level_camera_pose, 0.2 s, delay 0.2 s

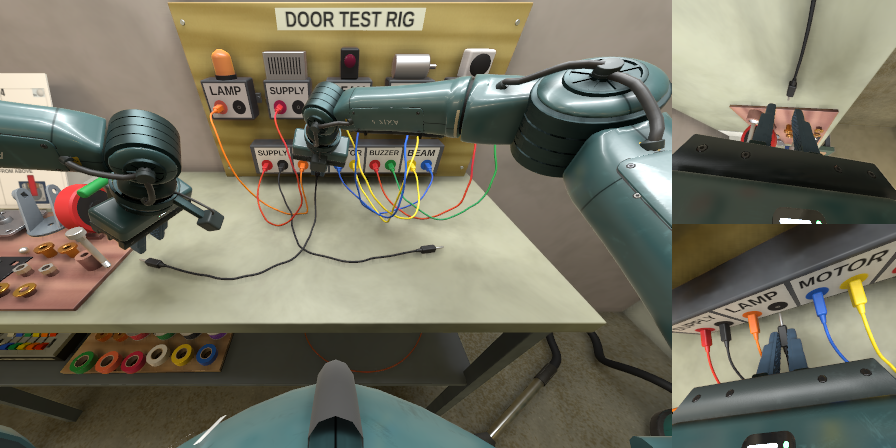R -45 262 522, -14 80 58, 98 17 -1, 11. L -319 268 280, -54 82 18, -32 0 -95, 24. Base. Head 0 40. Camera 334, 0 64 77, 100 0 0
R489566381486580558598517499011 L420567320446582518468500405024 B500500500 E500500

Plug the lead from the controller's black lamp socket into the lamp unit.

R489566382486581558598517499000
